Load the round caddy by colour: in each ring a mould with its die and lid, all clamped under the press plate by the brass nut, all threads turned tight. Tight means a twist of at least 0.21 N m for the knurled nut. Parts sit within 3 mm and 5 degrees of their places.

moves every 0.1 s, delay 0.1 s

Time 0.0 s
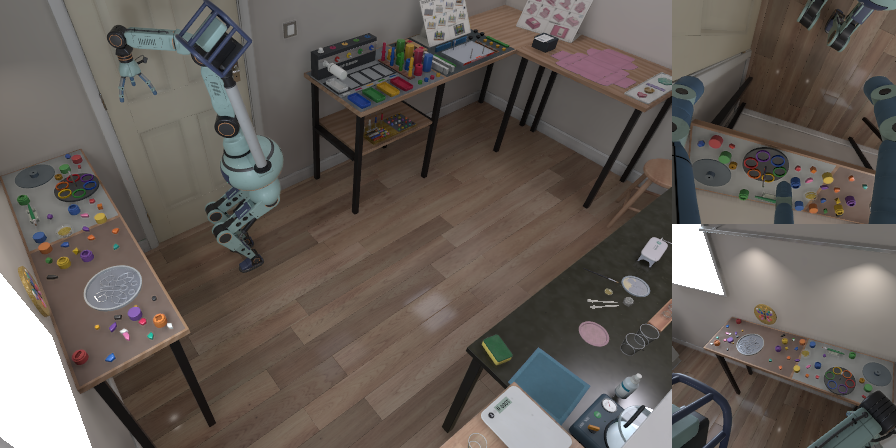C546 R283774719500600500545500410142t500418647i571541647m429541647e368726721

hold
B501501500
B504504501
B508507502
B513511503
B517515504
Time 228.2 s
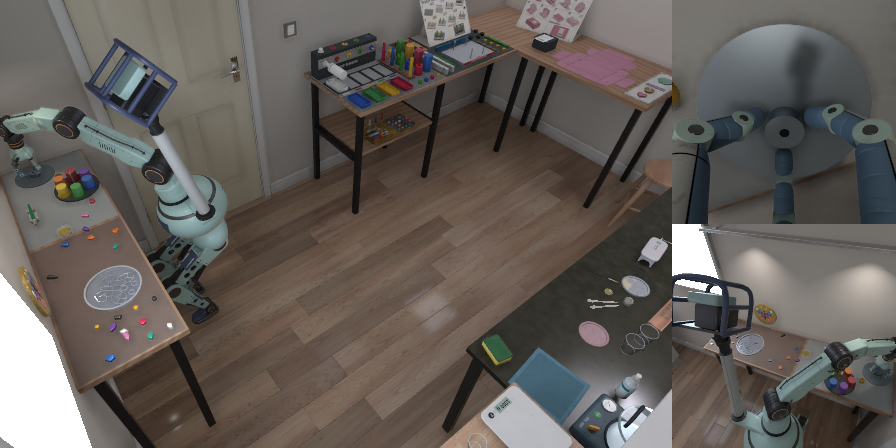C546 R155850667500600500407500536040t500473647i525514647m474515647e238769649

R500501500t500506500i495497500m505497500
Rt500501500i495497500m505497500
Rt500500499i499500499m503499499
Rt500508497i491495496m509495496
Rt500516493i484491491m516491491
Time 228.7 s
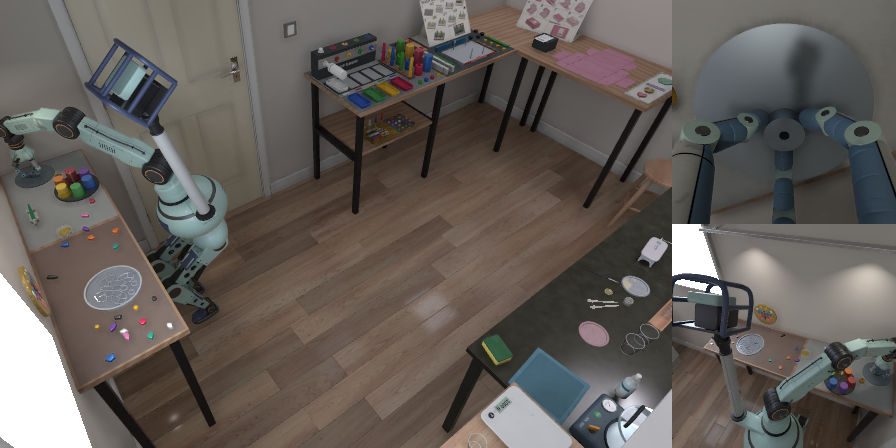C546 R155850667500600500407500536033t500476647i521512647m479512647e238769649

Rt500515494
R500498500
R500491500i485491493m515490493
R501481500t500514494i484490492m516490492
R504469499t500516493i482489490m518488490
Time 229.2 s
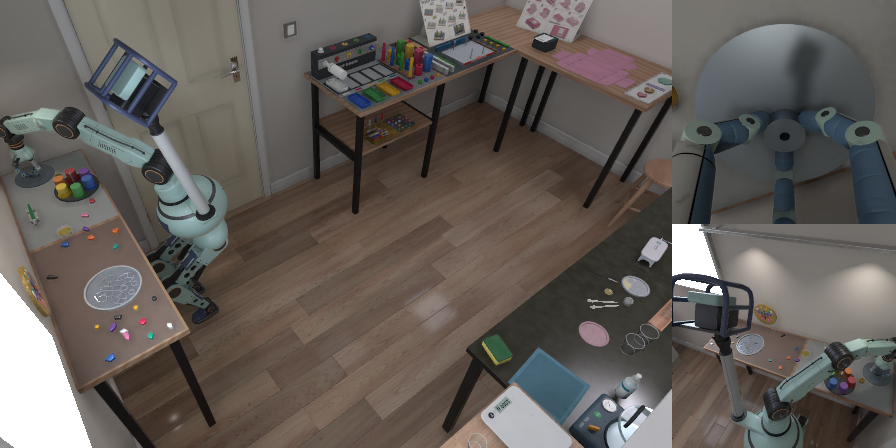C546 R155849667500600500407500536030t500478647i520512646m480512646e238769649

R508459497t500518492i480488489m520487489
R516455494i479487488m521487488
R525457491
R535465487
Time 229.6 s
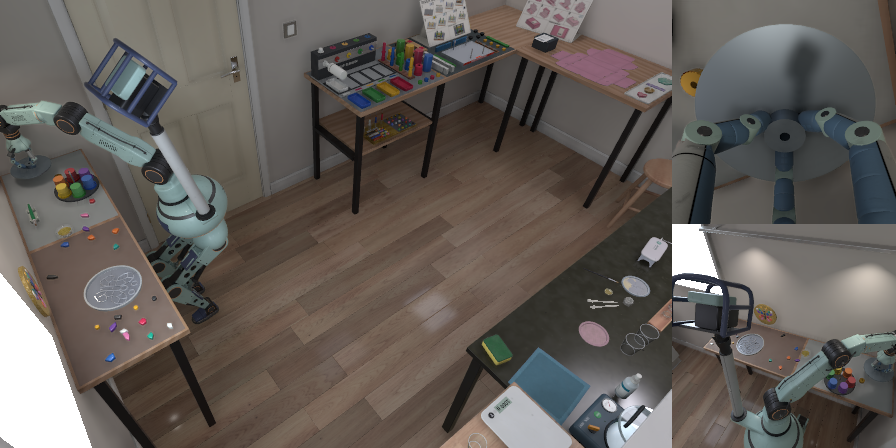C546 R159834666500600500407500536029t500479646i519512646m480512646e243762647

R541474485
R545481483501500499500
R547487483
R547492483
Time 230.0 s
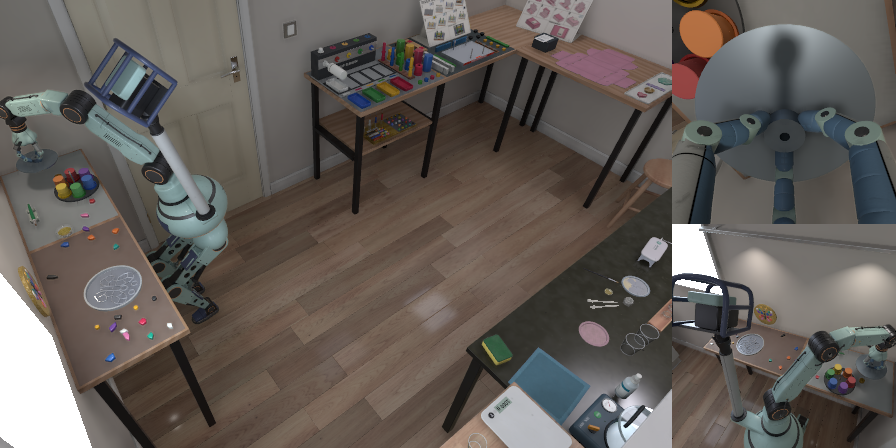C546 R176822660500600500407499536029t500479646i519511646m480512646e259745641

R548494482
R548495482
R547496483
R542498485
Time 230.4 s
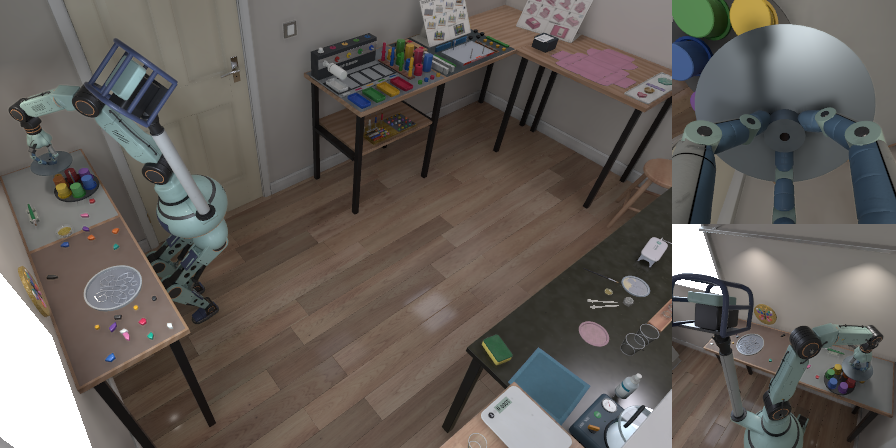C546 R196820652500600501407499536029t500479646i519511646m480512646e278734635

R535501487
R523505491
R512508495
R505507498
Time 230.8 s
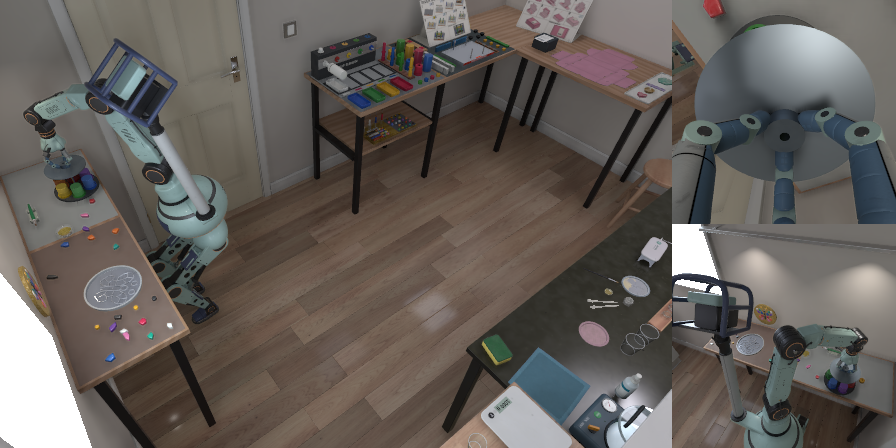C546 R212821646500600501407499536029t500479646i519511646m480512646e292729631

R501503500i480487489m521486488
R500500500
hold
hold
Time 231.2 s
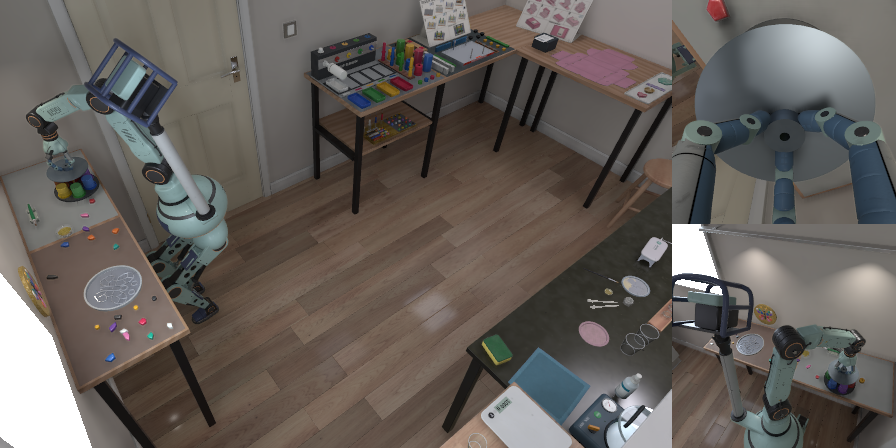C546 R213823646500600501407500536029t500479646i519511646m480512646e292729631

R501500500
R501502500
R501503499499500499500
R500503499
R500504500500500500500
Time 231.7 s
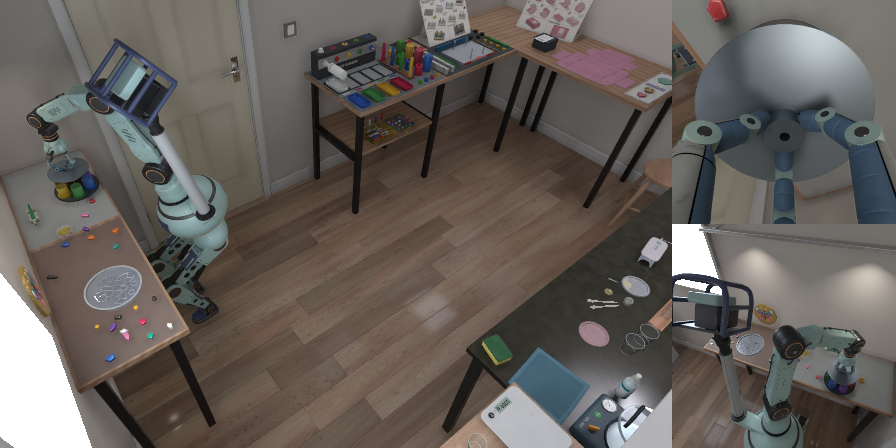C546 R213824646501600500407501536029t500479646i519511646m480512646e292729631

R500504500
R500504500
R500505500
R500505500
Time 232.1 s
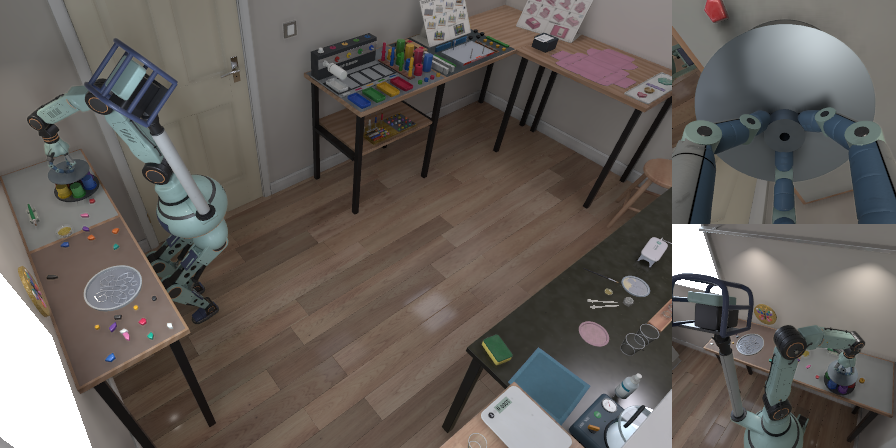C546 R213826646501600500407501536029t500479646i519511646m480512646e291729632

R500504500
R500504500
R500505500
R500505500
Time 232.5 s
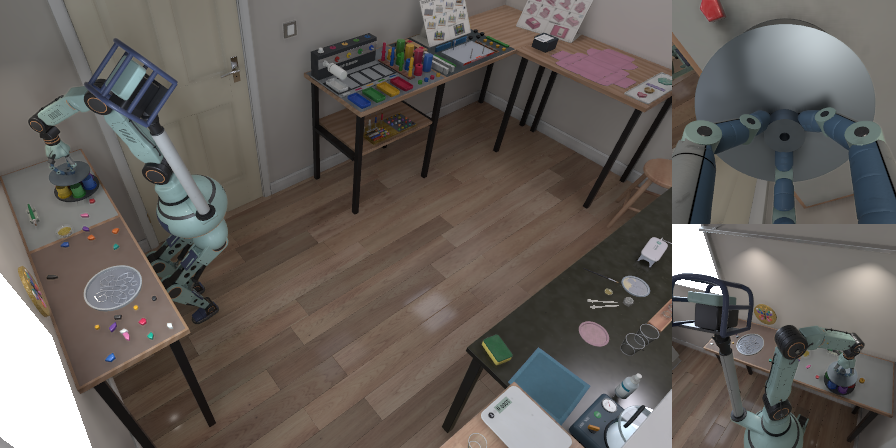C546 R213829646501600500407501536029t500479646i519511646m480512646e290729632

R500504500
R500504500
R501505500m521485488
R501505500
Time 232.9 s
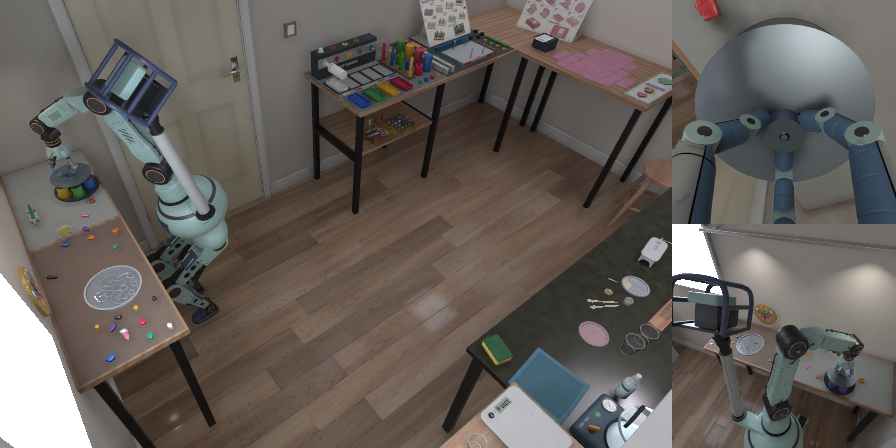C546 R213831646501600500407501536029t500479646i519511646m480512646e289730632

R500505500
R500504500
R500504500
R500504500
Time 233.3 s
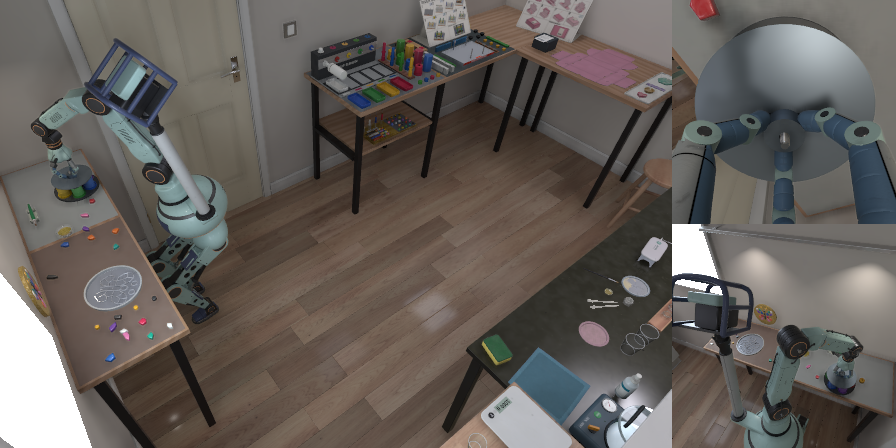C546 R213834646501600500407501536029t500478647i519511646m479511646e288730632

R500503500
hold
hold
Rt500509497i490493496m511492495
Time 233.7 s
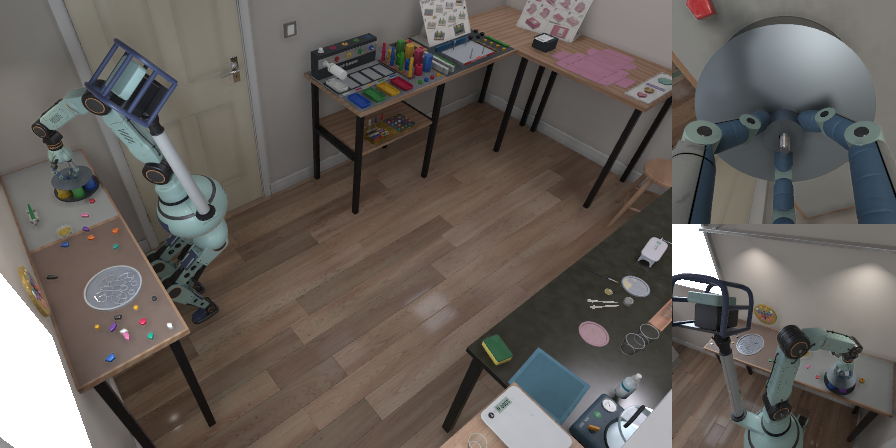C546 R213835646501600500407501536029t500478647i519511646m479511646e287730632

R500500500t500501500i499500500m501500500
R500499500t500498500i502501500m498501500
R500497500t500496500i503502500m497502500
R500490500500499500500t500489499i509505499m492505499
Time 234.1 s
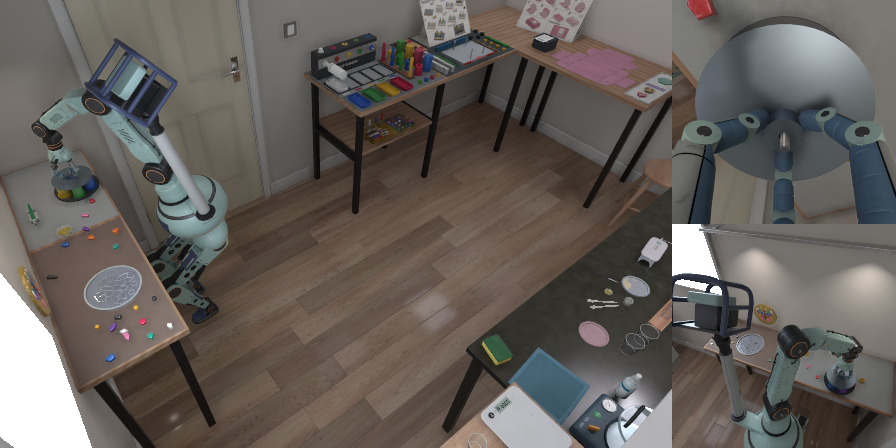C546 R213834646501600500407501536032t500477647i520512647m478512647e287730632

R499483500500498500500i509505500m492505499
R496481503500493500500i506503500m495503500
R491482506500488500500t500498500
R484487510500484500500
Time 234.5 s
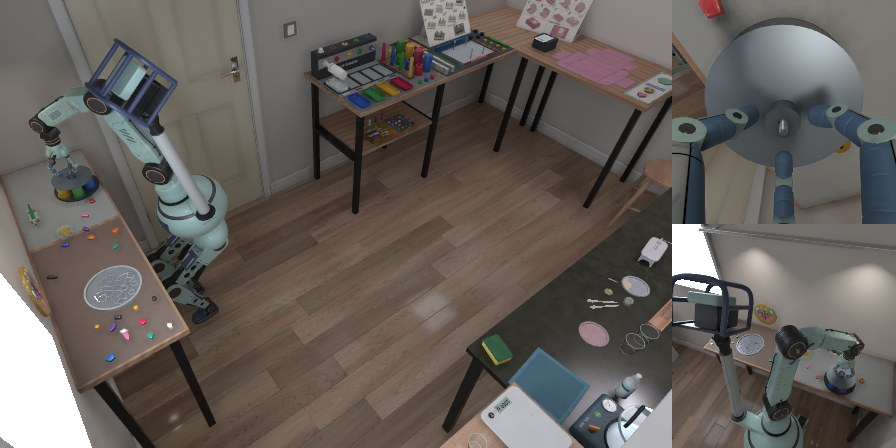C546 R213828646501600500405501531051t500466646i528517646m470517646e289730632

R479494514500483500500m501500500
R477500515500483500500
R476503515500483500500
R477505515500483500500
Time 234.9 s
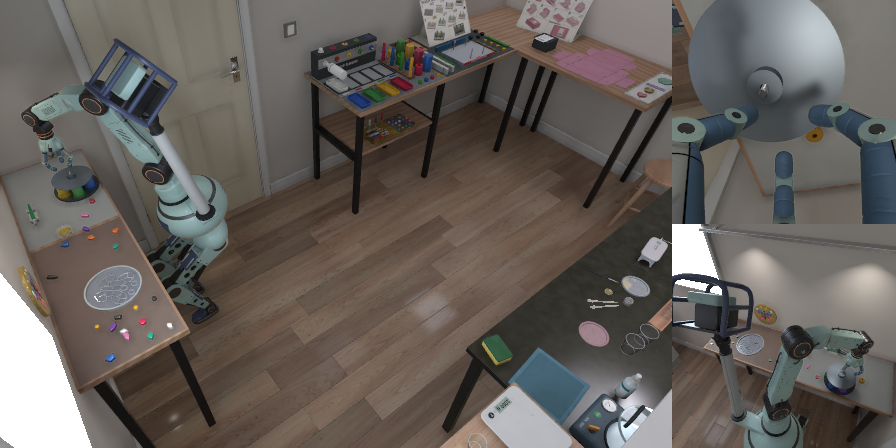C546 R204825652501600500400501507051t500466647i529517646m471517646e283732634

R477507515500483500500
R478510514500483501500
R479512514500483501500
R480515513500483501500
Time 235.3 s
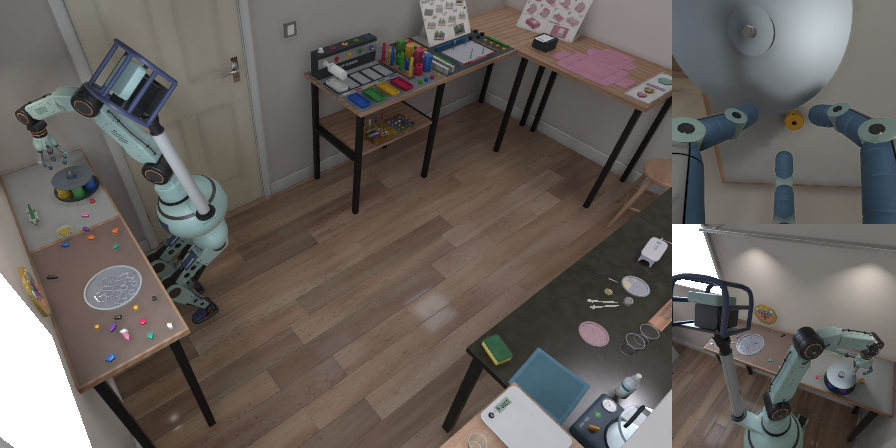C546 R194828658501600500402501481051t500466647i529517646m471517646e273736637

R482519511500483501500
R486523508500483501500
R490524506501483500500
R494522504501485500500
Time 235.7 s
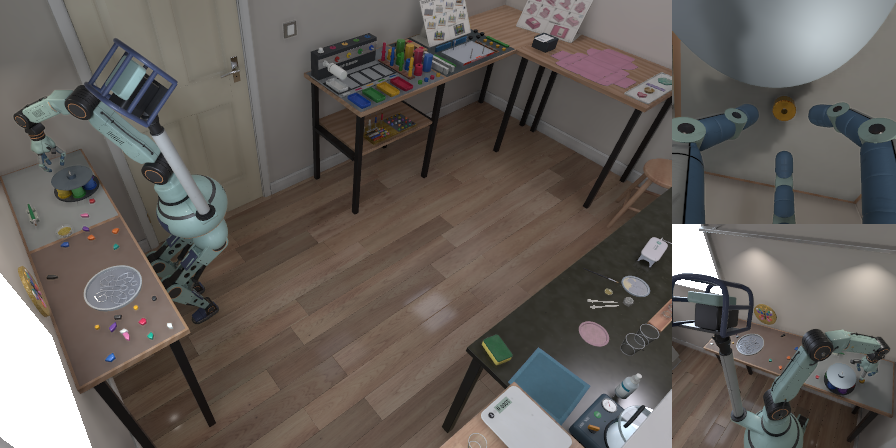C546 R186836663500600499410500456051t500466647i529517646m471517646e264742641

R496520503500487501500
R499515501500491501500
R500510500500494500500
R500506500
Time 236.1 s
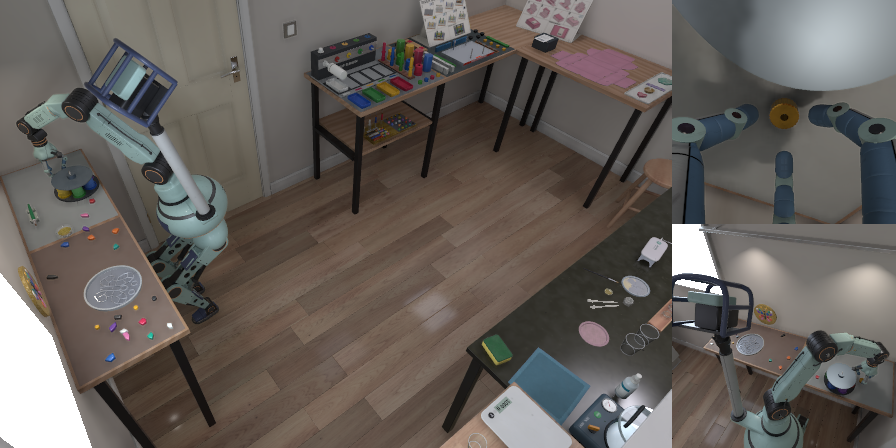C546 R185844664500600500420500440051t500466647i529517646m471517646e260745642

R499503500500499500500
R500501500
hold
hold
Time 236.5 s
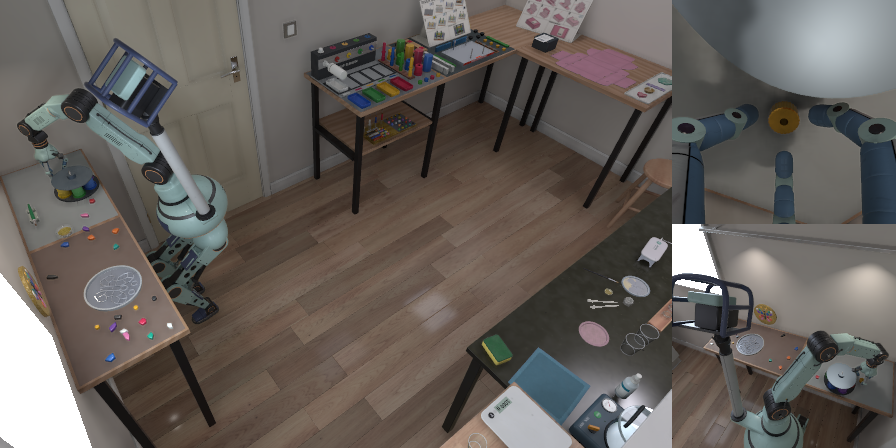C546 R185846664500600500422500438051t500466647i529517646m471517646e259745642

hold
R500504500t500505500i497498500m504497500
R499509500
R499512500t500505500i497498500m504498500
R500513500t500505500i497498500m504498500
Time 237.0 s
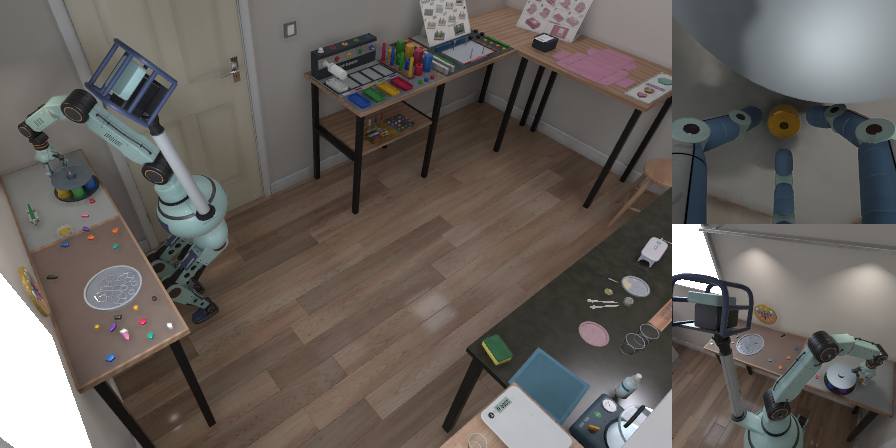C546 R184849664500600500422500438044t500470646i526515646m474515646e258746642

R500508500t500505500i497498500m504498500
R500504500t500505500i497498500m504498500
Rt500505500i497498500m504498500
Rt500505500i497498500m504498500
